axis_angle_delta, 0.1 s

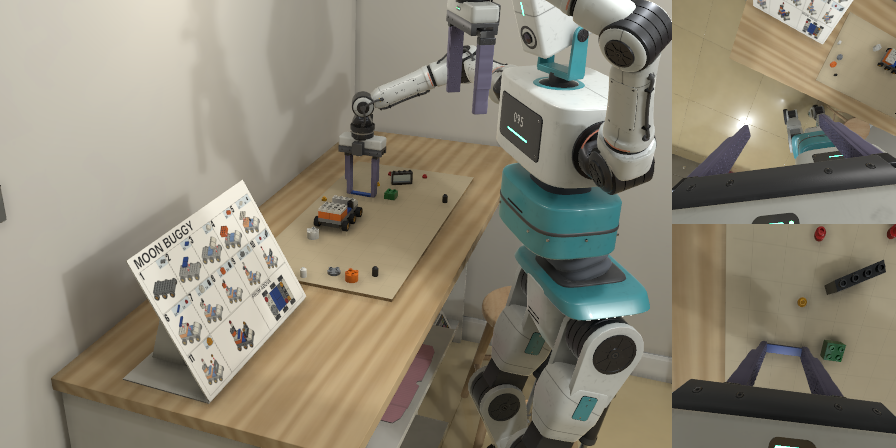R 331 -628 24, 0 0 -100, -84 55 0, 63. L 330 174 530, 0 0 -100, 0 -100 0, 128. Base. Camera 818 1492 923, -17 -89 -42, -98 19 0

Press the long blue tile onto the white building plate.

right position: 0.0 0.0 0.0; gripper: 5.7
